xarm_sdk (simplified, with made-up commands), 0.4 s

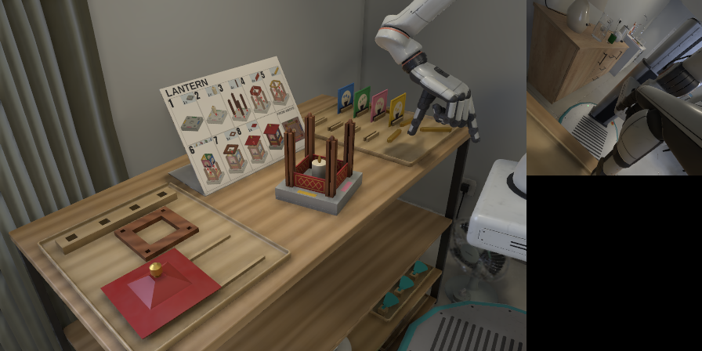R 321 -139 107, -7 6 -100, -100 -1 7, 98, tips 21 -16 175, 22 146 177, 9 61 105, -14 57 94, -30 55 85. Base. Camera 115 975 585, 51 -71 -49, -83 -56 -6
arm.set_servo_cartesian([320.8, -138.9, 107.1, 175.8, 3.2, -89.9])
arm.set_gripper_position(614)
arm.move_thumb(21.5, -15.7, 175.2)
arm.move_index(21.8, 146.4, 176.9)
arm.move_middle(8.6, 61.5, 105.3)
arm.move_ring(-14.1, 56.7, 93.7)
arm.move_little(-30.0, 55.3, 84.6)
base.move(0.0, 0.0, 0.0)

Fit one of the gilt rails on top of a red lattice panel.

arm.set_servo_cartesian([320.6, -139.6, 107.1, 175.7, 3.1, -89.9])
arm.set_gripper_position(616)
arm.move_thumb(21.4, -15.7, 175.8)
arm.move_index(21.3, 147.9, 176.1)
arm.move_middle(8.5, 61.5, 105.2)
arm.move_ring(-14.2, 57.5, 92.7)
arm.move_little(-29.7, 55.2, 84.7)
base.move(-14.0, -72.7, -0.1)
